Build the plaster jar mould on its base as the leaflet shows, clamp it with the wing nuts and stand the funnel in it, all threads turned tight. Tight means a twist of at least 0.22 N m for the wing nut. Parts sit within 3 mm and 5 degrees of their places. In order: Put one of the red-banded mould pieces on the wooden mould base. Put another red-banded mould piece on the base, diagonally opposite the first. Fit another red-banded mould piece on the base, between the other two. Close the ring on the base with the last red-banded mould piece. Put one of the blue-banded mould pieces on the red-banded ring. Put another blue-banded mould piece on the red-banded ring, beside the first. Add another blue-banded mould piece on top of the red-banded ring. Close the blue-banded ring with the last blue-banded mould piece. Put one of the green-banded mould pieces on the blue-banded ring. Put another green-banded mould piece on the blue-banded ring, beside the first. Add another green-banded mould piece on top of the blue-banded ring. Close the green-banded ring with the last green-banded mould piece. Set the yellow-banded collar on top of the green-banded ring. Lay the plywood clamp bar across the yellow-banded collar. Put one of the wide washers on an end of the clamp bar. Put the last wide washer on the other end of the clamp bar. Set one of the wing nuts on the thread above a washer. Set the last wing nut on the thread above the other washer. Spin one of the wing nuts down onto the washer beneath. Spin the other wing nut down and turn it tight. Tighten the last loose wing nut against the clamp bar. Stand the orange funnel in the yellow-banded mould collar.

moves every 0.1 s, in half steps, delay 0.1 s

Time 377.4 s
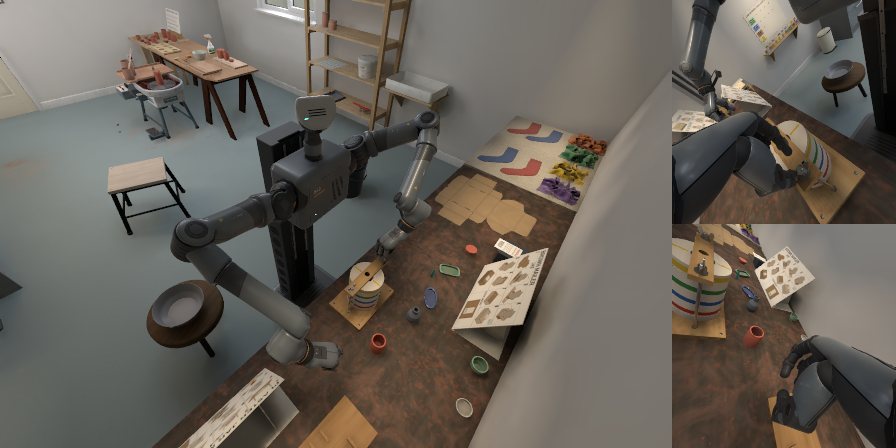C546 R496728325500600500600500509007t517530608i525563609m506544575r487540566e411635366 L553716423500600500585500553011t517472624i525435625m506456575r487460567e591625509

hold
hold
L499500497500510500500
L499502497500522500500
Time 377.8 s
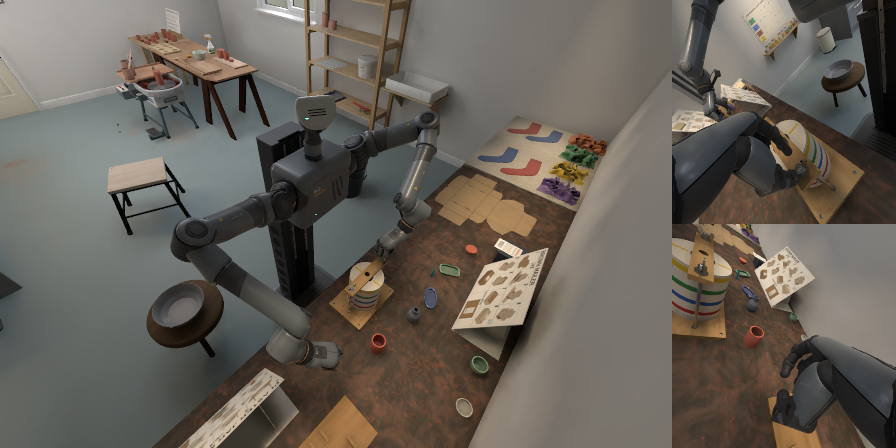C546 R496728325500600500600500509007t517530608i525563609m506544575r487540566e411635366 L553716423500600500586500552011t517472624i525435625m506456575r487460567e591625509

L498508499500536500500e506518473
L498510499500544500500
L498514499500536500500
L498520499500524500500
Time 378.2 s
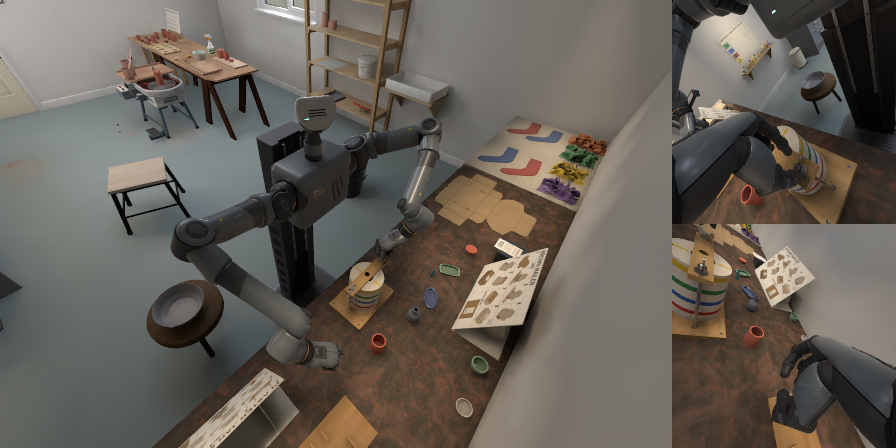C546 R496728325500600500600500509007t517530608i525563609m506544575r487540566e411636367 L552718423500600500596500527011t517472624i525435625m506456575r487460567e593629504

L500524500
L500524500500508500500t500497500i500503500
L499516502501530498500t500495499i500506499e501514469
L497506501501556498500t500498500i500502500e498516451
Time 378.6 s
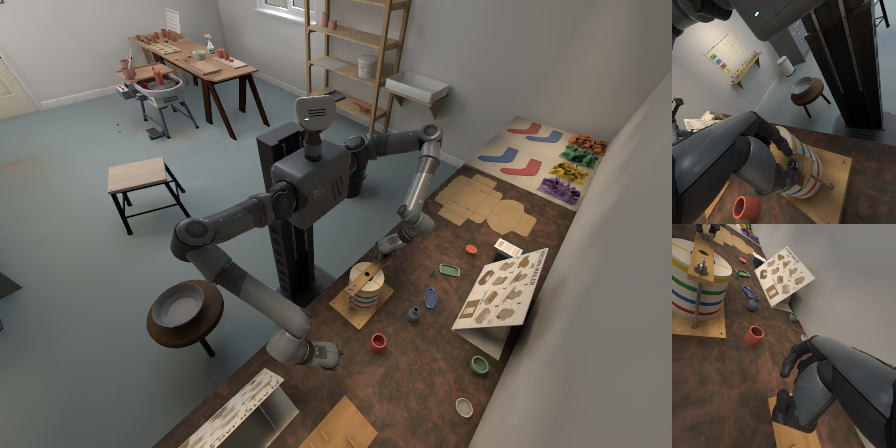C546 R496728325500600500600500509007t517530608i525563609m506544575r487540566e411636367 L552723423500600500599500515008t517471624i525436625m506456575r487460567e594633500

L496500499500570500500
L496500501500572500500e493518443
L497502501501572498500
L499502504501572498500t497498499i500502499
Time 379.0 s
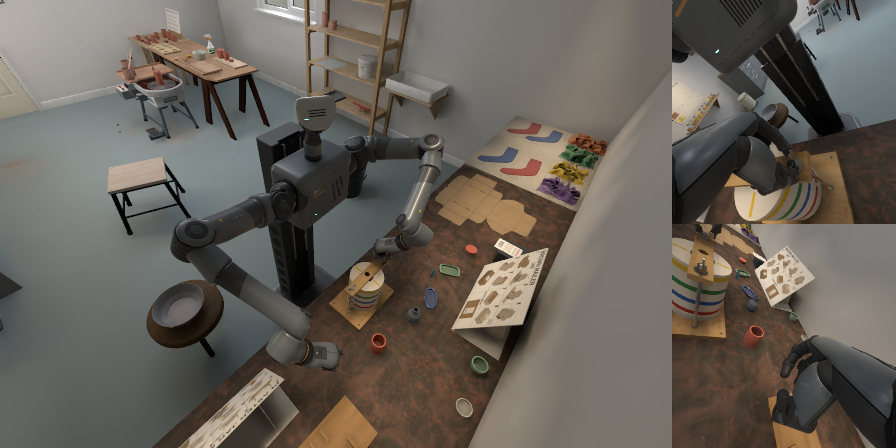C546 R496728325500600500600500509007t517530608i525563609m506544575r487540566e411636367 L552723423500600499593500463009t521471624i525436626m506456575r487460567e593637489

L499502504503572499500t495498499e484506449
L500502506503572499500t494497499i500503499
L501502504500572500500t493496499i500504499e482500457
L501502504500568500500t494497499
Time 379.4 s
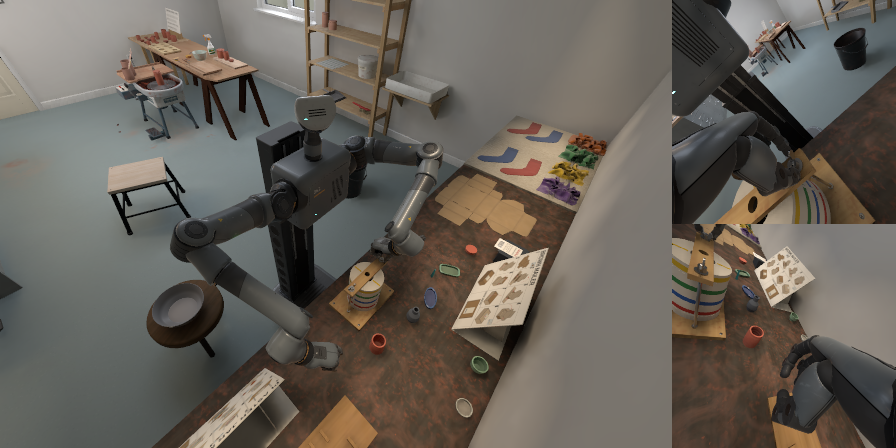C546 R496728325500600500600500509007t517530608i525563609m506544575r487540566e411635367 L551723423500600500561500421010t521472624i525436625m506456575r487460567e590639478

L501500504501544498500t495494498i499507498m500500499r500500499
Lt496491497i499510497m500500497r500500497
Lt496490497
Lt496488497i499511496m500500497r500500497
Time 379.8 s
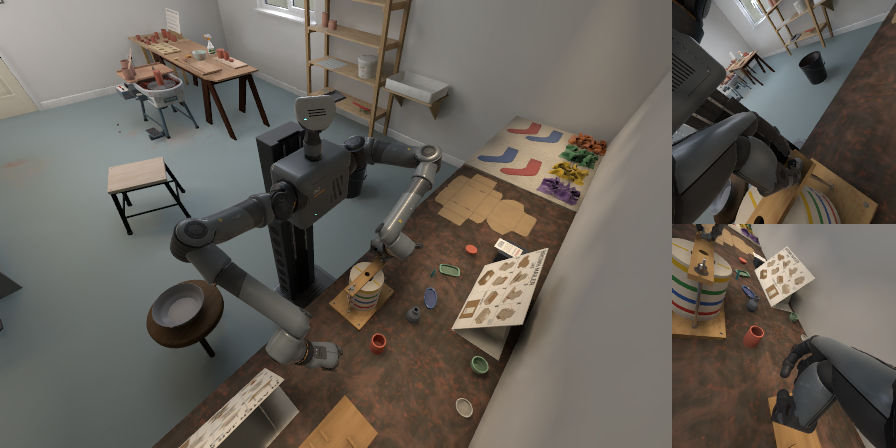C546 R496728325500600500600500509007t517530608i525563609m506544575r487540566e411635366 L551723424500600500539500408009t522471624i525436625m506456572r487460564e587640473

L502500501500496500500t497488497i499512496m500500497r500500498
L504500501500468500500t496491498i499508497m500500499r500500499
L504498499500442500500t495497499i500502499m500500503r500500502e513494531
L503490499500456500500t495502500i500497500m500500505r500500504
L500478500t497504500i500496501
